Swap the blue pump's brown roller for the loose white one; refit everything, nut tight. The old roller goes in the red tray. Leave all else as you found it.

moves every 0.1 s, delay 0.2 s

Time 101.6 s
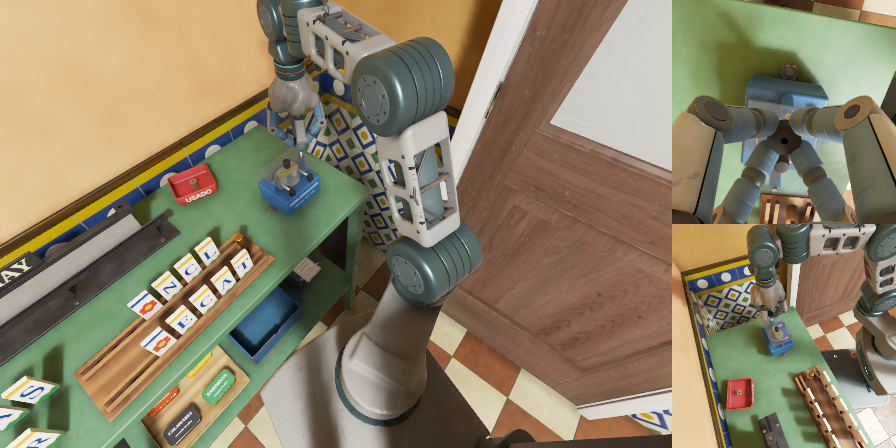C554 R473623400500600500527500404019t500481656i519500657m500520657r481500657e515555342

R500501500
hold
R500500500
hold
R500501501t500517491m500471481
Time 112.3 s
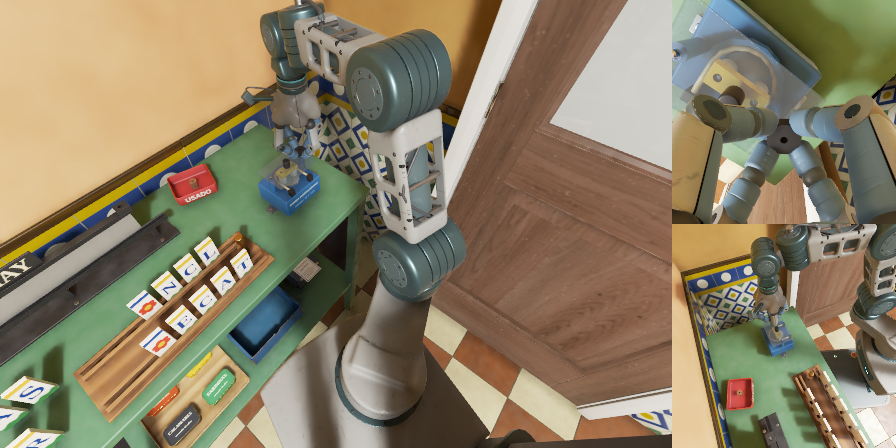C554 R473629400500600500579500562020t500480656i520500657m500519657r481500657e513553341

R499499500501557500500
R499499500501557500500e500498498
R499499500500556500500
R500499500500546500500
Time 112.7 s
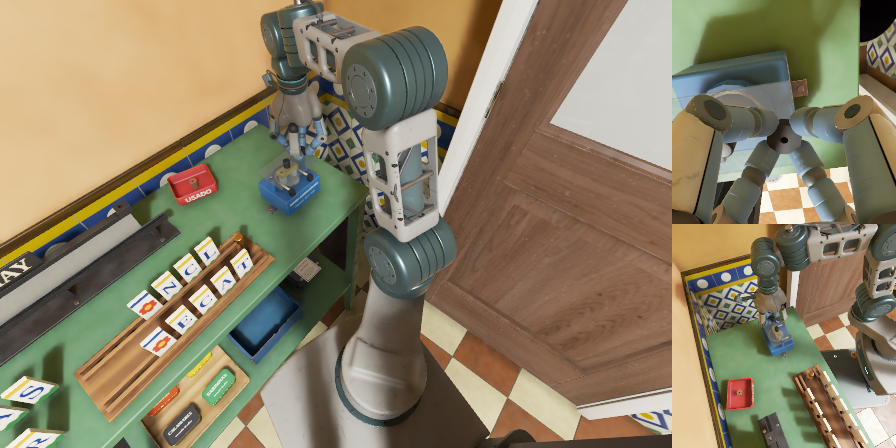C554 R474629400500600500599500483020t500481656i520500657m500519657r481500657e512552340

R500499500500533500500
R500499500501518500500
hold
R499499500500501500500
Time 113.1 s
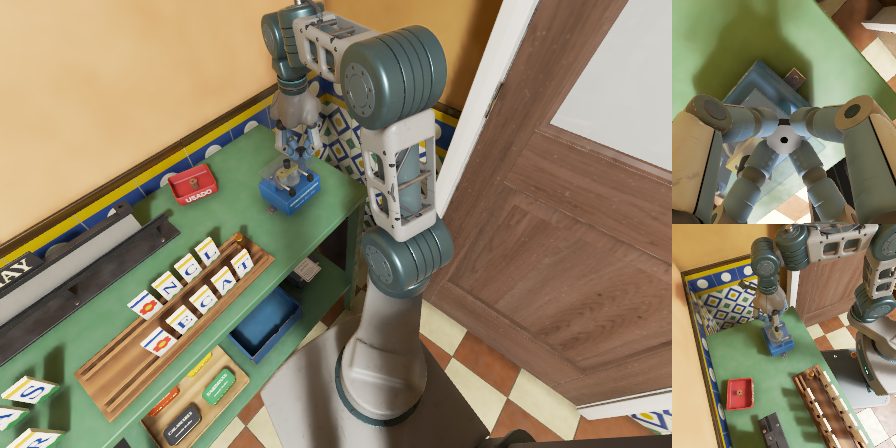C554 R474630400500600500572500431020t500480656i520500657m500519657r481500657e511551340

hold
hold
R500499500500499500500t500508496i485500493m500486493r514500493
R500499500500496500500t500499500i499500500m500499500r499500500
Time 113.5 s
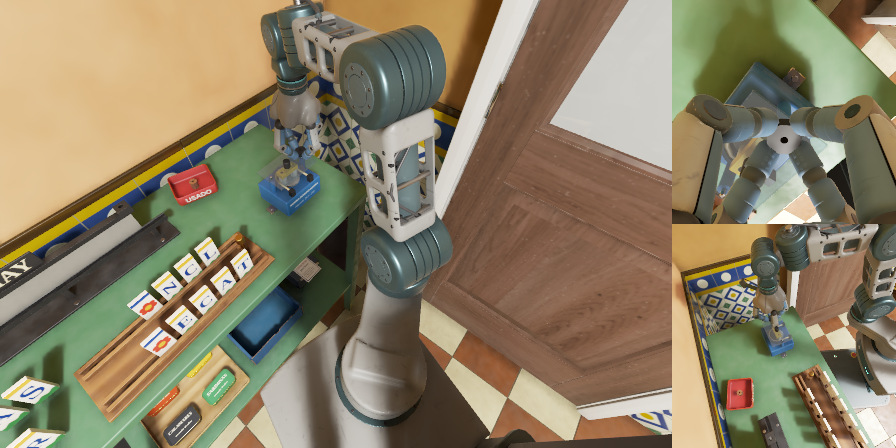C554 R473630400500600500570500429020t500481656i520500657m500519657r481500657e511551340

R500499500500487500500t500498500i502500500m500502500r498500500
R500499500500476500500t500496500i504500500m500504500r496500500
R500500500500461501500
R500500500500449501500
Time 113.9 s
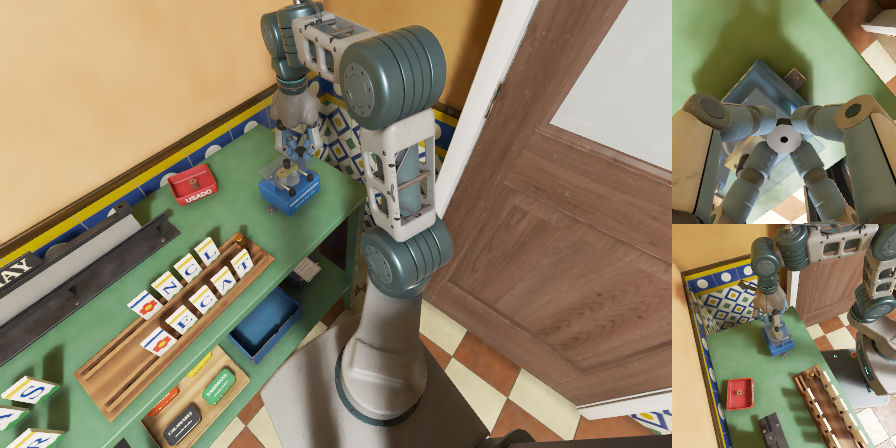C554 R474629400500600500579500439024t500478656i522500657m500521657r479500657e511551340

R500500500500444500500
R500500500500443500500
R500500500500443500500t500499500i502500500m500502500r498500500e505504502
R500500500500443500500t500498501m500503500r497500500
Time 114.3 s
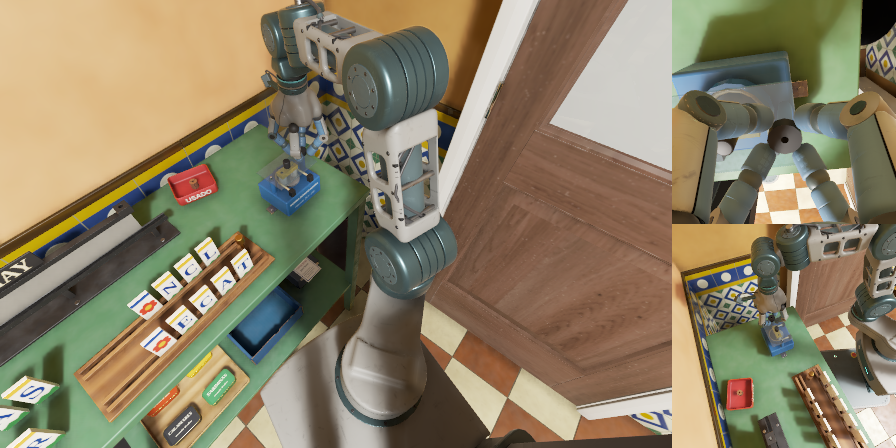C554 R473629400500600500600500507029t500476656i524500657m500524657r476500657e512552340

R501500500500443500500i502500500
R500500500500443500500
R500500500500443500500i501500500
R500500500500443500500t500499500
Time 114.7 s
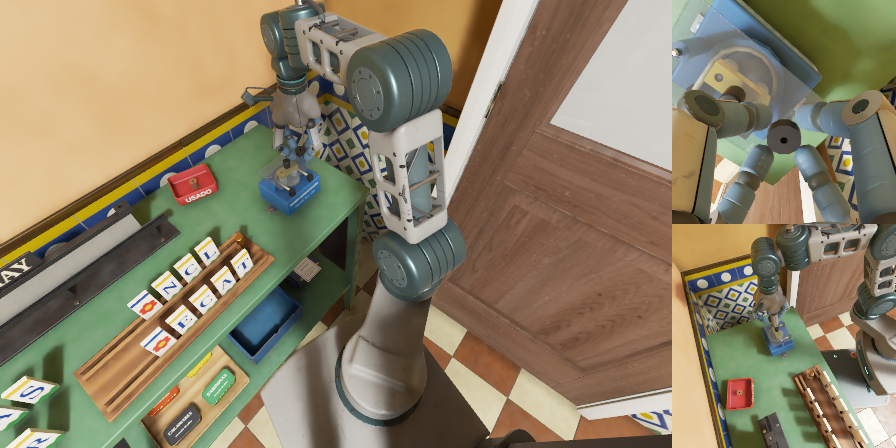C554 R474629400500600500562500578033t500474657i526500657m500526657r474500657e514553341

R500500500499443500500
R500500500499443500500
R500500500500443500500e503504502
R500500500500443500500
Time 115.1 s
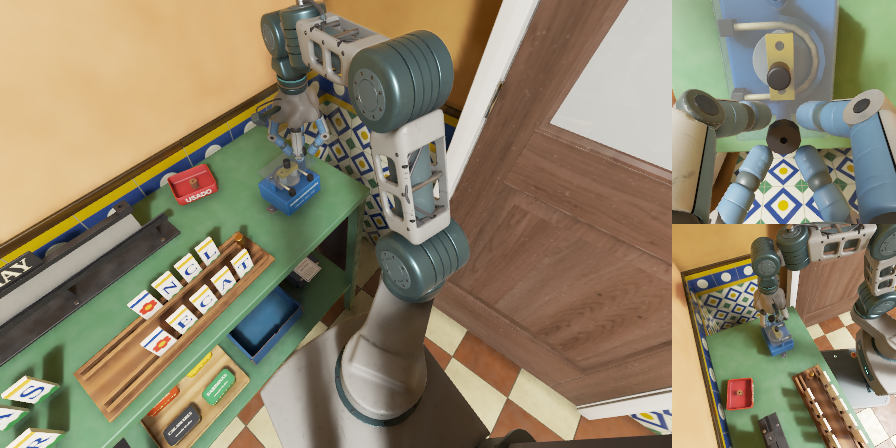C554 R474629400500600500485500599034t500473657i527500657m500527657r474500657e514553341

R500500499500443500500
R499500500500443500500
R500500500500443500500
R501500500500443500500
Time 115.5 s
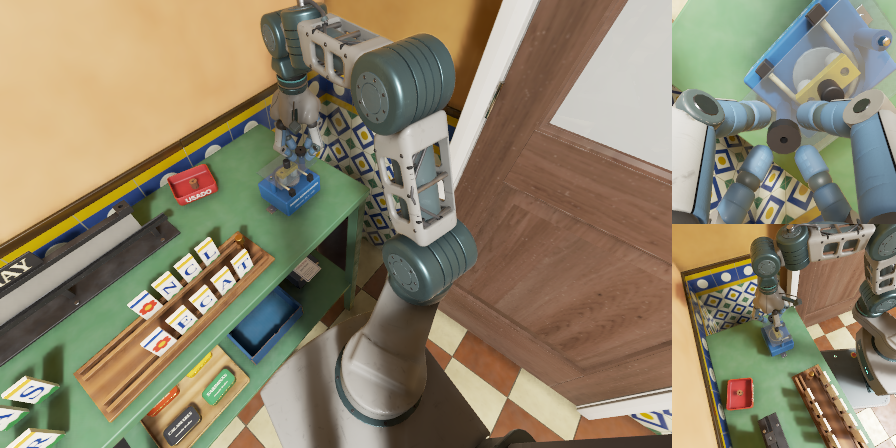C554 R473629400500600500417500555035t500473657i527500657m500527657r474500657e515554342

R500500500500443500500
R500500500500443500500
R500500500500443500500e502504501
R500500500500443500500
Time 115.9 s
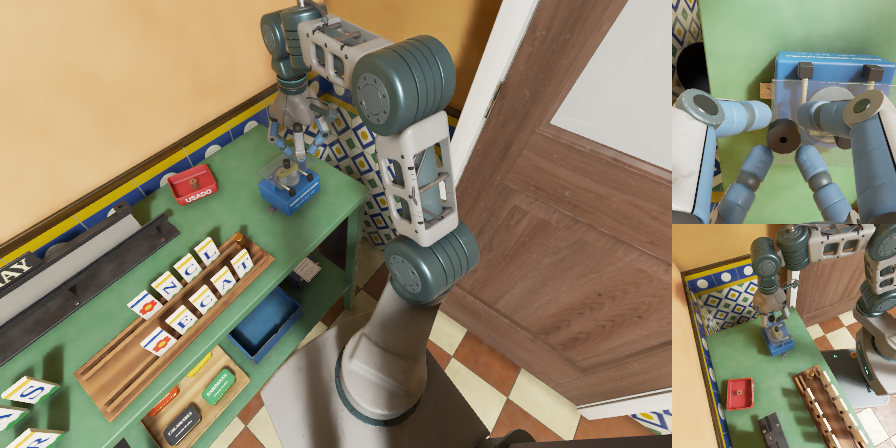C554 R473629400500600500403500476035t500473657i527500657m500527657r474500657e515555342

R500500500500443500500
R499500500500443500500
R500500500500443500500
R500499500500445501500
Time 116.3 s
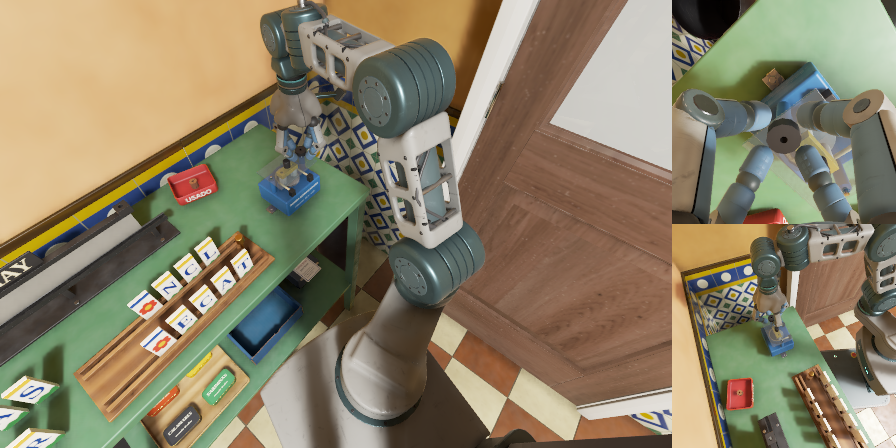C554 R473629400500600500452500412035t500473657i527500657m500527657r474500657e516556342

R500500500500455501500
R500500500500467500500t500504500i495500500m500496500r504500500
R500500500500481500500
Rt500504500
